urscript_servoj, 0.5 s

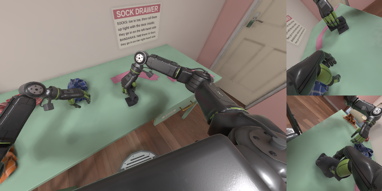R joints 69 29 -67 81 97 -80 -58, 487 -70 254, 2 -7 -100, -25 96 -7, 12, tips 16 35 124, 21 62 126, 4 61 126, -13 58 123, -28 57 109. L joints 44 46 -37 91 83 -75 -41, 507 225 232, 1 0 -100, -39 92 0, 38, tips 15 -20 124, 21 -73 125, 4 -73 126, -12 -73 122, -28 -76 109. Torso joints 399. Base. Head -18 52. Camera 95 -22 723, 58 -19 -79, -31 -95 0
servoj([1.1961, 0.4987, -1.1715, 1.4161, 1.6919, -1.4019, -1.0108]) # right
rq_move(224) # right
set_thumb([0.016, 0.035, 0.124]) # right
set_index([0.021, 0.062, 0.126]) # right
set_middle([0.004, 0.061, 0.126]) # right
set_ring([-0.013, 0.058, 0.123]) # right
set_little([-0.028, 0.057, 0.109]) # right
servoj([0.7717, 0.8019, -0.6539, 1.5831, 1.4465, -1.3119, -0.7142]) # left
rq_move(154) # left
set_thumb([0.015, -0.020, 0.124]) # left
set_index([0.021, -0.073, 0.125]) # left
set_middle([0.004, -0.073, 0.126]) # left
set_ring([-0.012, -0.073, 0.122]) # left
set_little([-0.028, -0.076, 0.109]) # left
set_torso([0.399])
set_base([0.000, 0.000, 0.0000])
set_head([-0.3130, 0.9081])

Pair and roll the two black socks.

servoj([1.2556, 0.4410, -1.3286, 1.4384, 1.5011, -1.4199, -0.8479]) # right
rq_move(255) # right
set_thumb([0.017, 0.049, 0.119]) # right
set_index([0.020, 0.052, 0.123]) # right
set_middle([0.004, 0.056, 0.123]) # right
set_ring([-0.013, 0.055, 0.122]) # right
set_little([-0.028, 0.056, 0.109]) # right
rq_move(153) # left
set_thumb([0.015, -0.021, 0.124]) # left
set_middle([0.004, -0.074, 0.125]) # left
